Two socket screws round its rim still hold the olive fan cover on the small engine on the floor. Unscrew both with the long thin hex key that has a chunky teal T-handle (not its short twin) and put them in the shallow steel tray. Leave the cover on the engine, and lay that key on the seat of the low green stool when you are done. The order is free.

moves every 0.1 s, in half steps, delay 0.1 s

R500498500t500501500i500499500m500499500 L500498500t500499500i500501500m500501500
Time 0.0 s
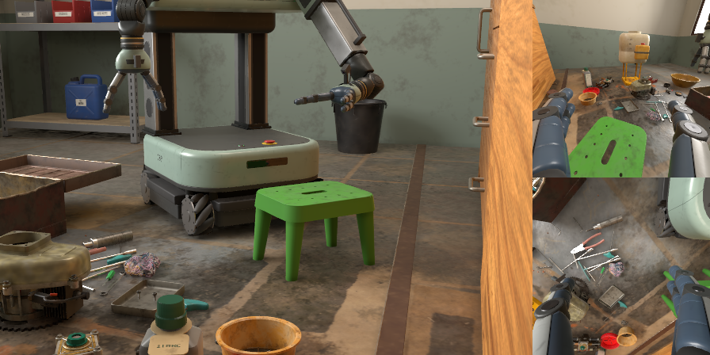C512 R413547676500600500589500546126t500425646i512574647m488574647e418472696 L536545680435512425424501565126t500575645i512426647m488426647e564519739

R501496487497514503500t500505500i500495500m500495500 L497488493505500507500t500488500i500512500m500512500
R503492464494534507500 L490470480513498517500i500512500m500512500
R507486433486564509500t500504500i500496500m500496500 L481444462524498529500t500490500i500511500m500511500
R512478403479590512500t500504500i500496500m500496500 L471420447535496540500t500493500i500511500m500511500
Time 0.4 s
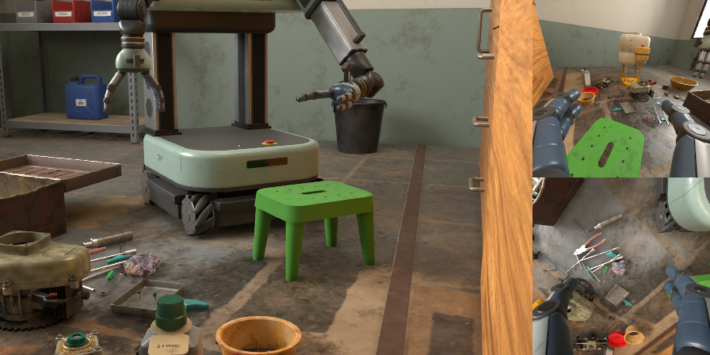C512 R413547673498600498593503537122t500430646i512569647m488569647e419472695 L535543678435512425424495565110t500564646i512437647m488437647e564518738

R521470383472610511500i500496500m500496500 L461402438542496548500t500494500i500511500m500511500
R530464373466618507500t500503500i500496500m500496500 L454394436544496554500t500494500i500511500m500511500
R540458369460620501500t500503500i500496500m500496500 L447390441545496556500t500494500i500511500m500511500
R549452370455620494500i500496500m500496500 L444390444545498556500t500493500i500511500m500511500
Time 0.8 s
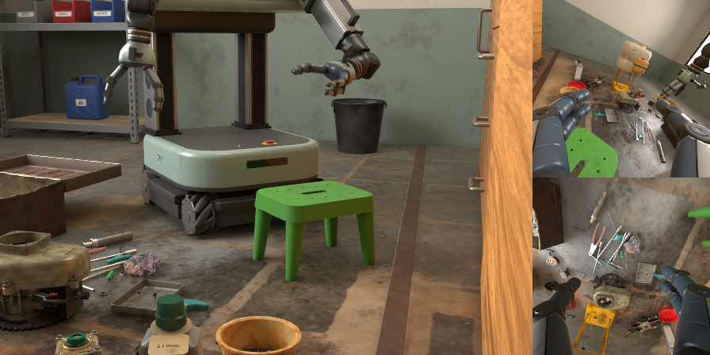C512 R417541651486598486594508468111t500435646i512563647m488563647e427470682 L528525667433511426430456557087t500556646i512452647m488452647e558502728

R559448370450618487500t500503499i500497499m500497499 L438388451546498557500t500492500i500511500m500511500
R568442371448616481500t500503499i500497499m500497499 L435388454546498557500t500491500i500512500m500512500
R574442380448608475500t500503500i500496500m500496500 L433388459546498557500t500491500i500512500m500512500
R574442392449598473500t500504500i500495500m500495500 L431388464546500557500t500491500i500512500m500512500
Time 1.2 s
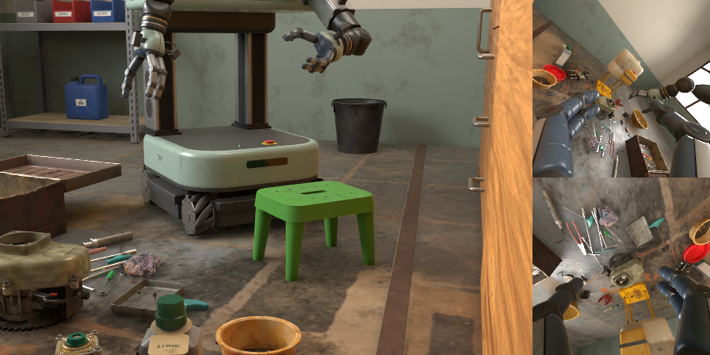C512 R426534632480594472561490422104t500438645i512559646m488559646e436467673 L518509660431509428447427542066t500547646i512464647m488464647e552491723

R567450412455580472500t500504500i500495500m500495500 L428388470546500557500t500492500i500505500m500505500
R554458434465562477500t500504500i500495500m500495500 L425388473546502557500t500489499i500505499m500505499
R537472458476540483500t500503500i500495500m500495500 L426394481542502554500t500488499
R521482477486522491500t500503500i500495500m500495500 L430402486540504549500t500499500
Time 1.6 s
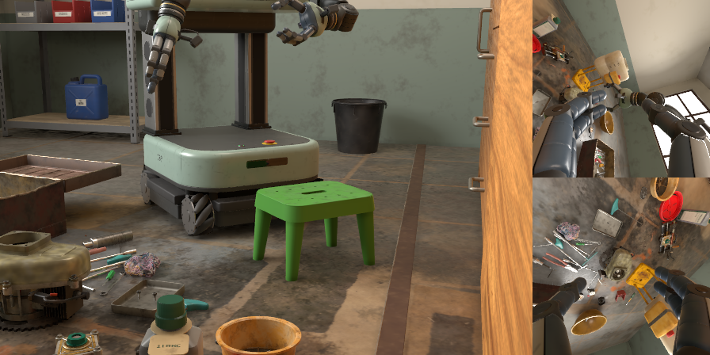C512 R436526618478589460519463409094t500442645i512553646m488553646e446463666 L506491655428505430474406520046t500535646i512472647m488472647e544478718

Rt500504500i500495500m500495500 L441420492533504541500t500493498i500508498m500508498
Rt500504500i500495500m500495500 L455438496526502533500t500495500i500501500m500501500
Rt500504500i500495500m500495500 L471458498517502521500t500488498i500506499m500506499
Rt500504500i500495500m500495500 Lt500498501i500497501m500497501
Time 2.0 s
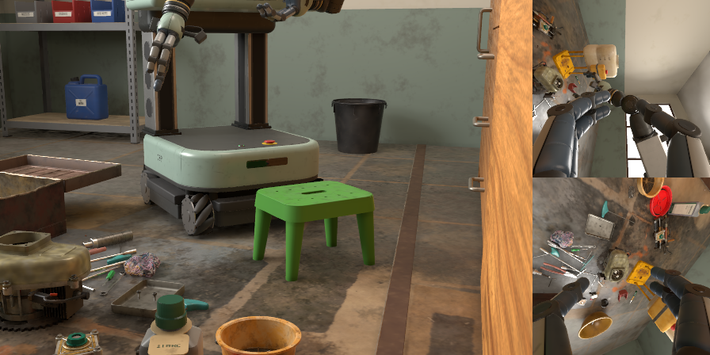C512 R438524616477588457512459410082t500447645i512547646m488547646e448462665 L497478653427501432498400501032t500526645i512477646m488477646e535467717

Rt500504500i500495500m500495500
Rt500504500i500495500m500495500 L499496498501500502500
Rt500504500i500495500m500495500
Rt500504500i500495500m500495500 L500498500
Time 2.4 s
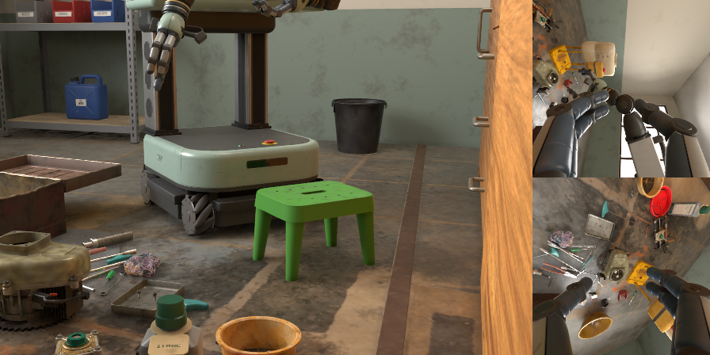C512 R438524616478588457512459410072t500452645i512541646m488541646e448462665 L496476653426500432500400500035t500527646i512475646m488475646e535466716

Rt500504500i500495500m500495500
Rt500504500i500495500m500495500
Rt500505500i500495500m500495500
Rt500505500i500495500m500495500 L501498502
Rt500505500i500495500m500495500
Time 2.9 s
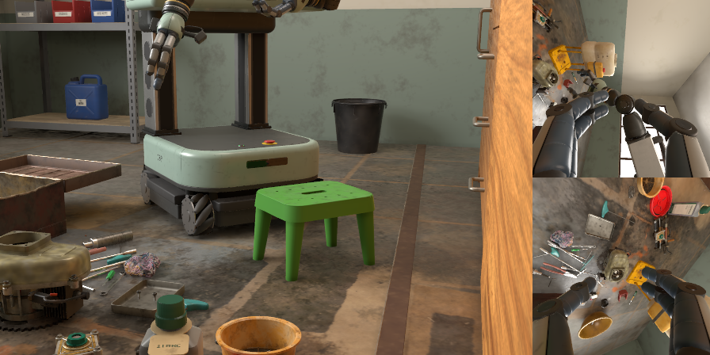C512 R438524616478588457512459410060t500458645i512535646m488535646e448462665 L496476653426500432500400500035t500527646i512474646m488474646e535466717

Rt500505500i500495500m500495500
Rt500505500i500495500m500495500
Rt500505500i500495500m500495500
Rt500505500i500495500m500495500
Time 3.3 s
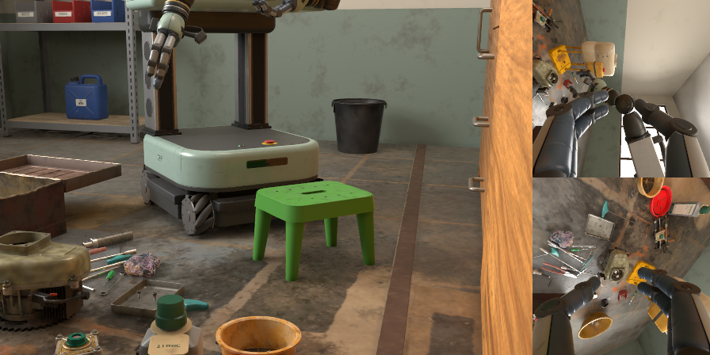C512 R438524616478588457512459410050t500463645i512530647m488530647e448462665 L496476653426500432500400500035t500527646i512474646m488474646e535466717

R500500500t500505500i500495500m500495500
R500502500t500505500i500495500m500495500 L500500500
R500508500t500505500i500495500m500495500e499510498 L500508500e500508500
R500516500t500505500i500495500m500495500e500518500 L500516500e500518500
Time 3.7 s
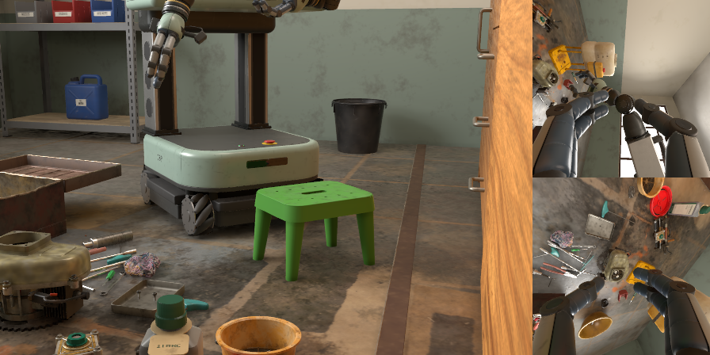C512 R438525616478588457512459410038t500469645i512524647m488524647e448462665 L496476653426500432500400500035t500527646i512474646m488474646e535466717

R500526500t500505500i500495500m500495500e500526500 L500526500e500530500
R500534500t500505500i500495500m500495500e500536500 L500534500e500536500
R500542500t500505500i500495500m500495500e500544500 L500542500e500544500
R500550500t500505500i500495500m500495500e500552500 L500550500e500552500
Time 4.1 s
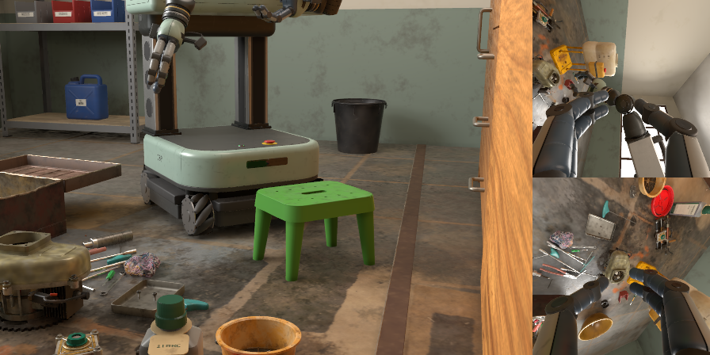C512 R438529616478588457512459410025t500476645i512517647m488517647e448468665 L496481653426500432500400500035t500527646i512474646m488474646e535472717

R500558500t500505500i500495500m500495500e500560500 L500558500e500560500
R500566500t500505500i500495500m500495500e499566498 L502566499e500568500
R500568500t500505500i500495500m500495500e499568498 L502568499e500568500
R500562500t500505500i500495500m500495500e500562500 L501562502e500564500
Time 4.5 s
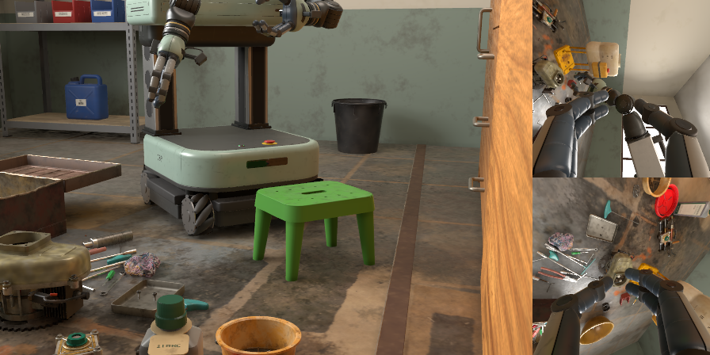C512 R438538616478588457512459410014t500481645i512512647m488512647e448476665 L496490653426500432500400500035t500527646i512474646m488474646e535479717

R500556500t500505500i500495500m500495500e500556500 L501556502e500558500
R500556500t500505500i500495500m500495500e500558500 L501558502e500560500
R500556500t500505500i500496500m500496500e500558500 L500558500e500560500
R500560500t500505500e500560500 L500560500e500562500
